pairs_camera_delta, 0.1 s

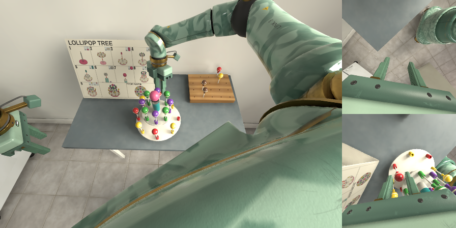R -51 -119 635, -2 70 71, 70 52 -49, 32. L -395 89 416, 0 50 86, 57 71 -42, 48. Base. Head -33 60. Camera 637, 0 -51 -86

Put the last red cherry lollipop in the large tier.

R: position x=+39 y=-25 z=+6 rotation rx=+3.3 ry=-0.6 rz=-1.2 | L: position x=+0 y=+0 z=+0 | base forward=+0 left=+0 turn_left=+0.0 | head pan=+0.2 tilt=+0.0
